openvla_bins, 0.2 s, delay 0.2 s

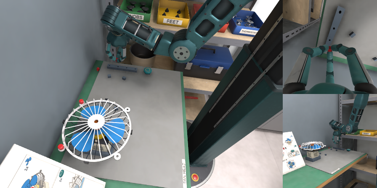R -119 -176 777, -17 60 78, -31 72 -62, 9, tips 0 -13 152, 11 6 152, -11 6 152. Base. Camera 578, 8 -63 -77

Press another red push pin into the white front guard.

133 130 90 139 95 120 0 128 128 128 128 128 128 128 128 128 128 128 128
